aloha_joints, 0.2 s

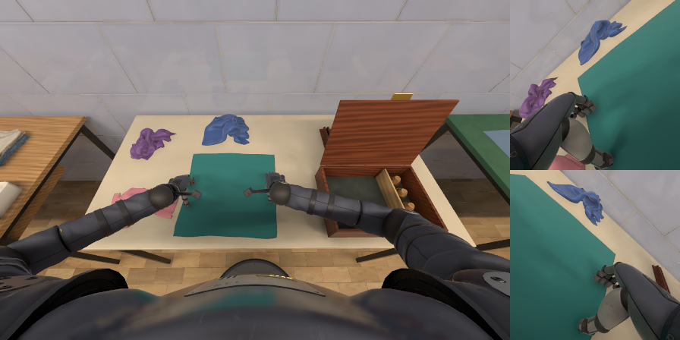R joints 33 28 -77 100 2 -71 76, 463 -61 15, 2 0 -100, 100 4 2, 77, tips 15 0 124, 21 92 125, 4 92 125, -12 92 122, -26 90 109. L joints 17 56 -57 107 8 -51 68, 451 274 15, 2 0 -100, -100 -3 -2, 82, tips 15 5 123, 21 -92 125, 4 -91 125, -13 -92 122, -27 -93 108. Torso joints 809. Base. Head 0 57. Camera 119 0 707, 54 0 -84, 0 -100 0
[0.293, 0.973, -0.997, 1.874, 0.142, -0.887, 1.191, 0.85, 0.015, 0.005, 0.123, 0.021, -0.092, 0.125, 0.004, -0.091, 0.125, -0.013, -0.092, 0.122, -0.027, -0.093, 0.108, 0.580, 0.488, -1.341, 1.751, 0.035, -1.234, 1.327, 0.80, 0.015, 0.000, 0.124, 0.021, 0.092, 0.125, 0.004, 0.092, 0.125, -0.012, 0.092, 0.122, -0.026, 0.090, 0.109, 0.809, 0.000, 0.000, 0.000, -0.001, 0.999]

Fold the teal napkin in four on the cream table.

[0.293, 0.972, -0.997, 1.873, 0.142, -0.886, 1.190, 0.80, 0.015, -0.001, 0.124, 0.021, -0.092, 0.125, 0.004, -0.090, 0.125, -0.013, -0.091, 0.122, -0.028, -0.093, 0.108, 0.580, 0.487, -1.341, 1.750, 0.035, -1.234, 1.327, 0.76, 0.015, 0.002, 0.125, 0.021, 0.091, 0.125, 0.004, 0.091, 0.125, -0.012, 0.091, 0.122, -0.028, 0.093, 0.108, 0.809, 0.000, 0.000, 0.000, 0.000, 0.999]
